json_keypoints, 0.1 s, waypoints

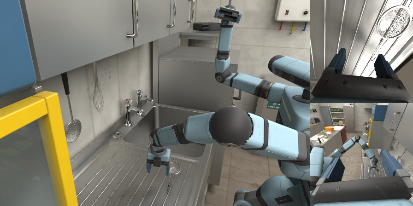R 440 -144 706, -6 100 -7, 97 7 22, 94. L 620 300 80, 1 -6 -100, -99 -17 0, 73. Camera 355 1044 747, 33 -86 -40, -93 -36 0
{"right": {"points": [446.6, -263.6, 714.3, 384.2, -148.1, 693.7, 495.3, -140.0, 718.3]}, "left": {"points": [618.9, 306.8, 199.9, 574.5, 291.7, 80.1, 665.8, 307.5, 80.1]}}

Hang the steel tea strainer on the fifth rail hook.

{"right": {"points": [446.5, -263.8, 714.3, 384.2, -148.3, 693.7, 495.2, -140.2, 718.3]}, "left": {"points": [599.4, 300.5, 199.8, 569.1, 286.8, 80.0, 633.9, 298.1, 80.3]}}
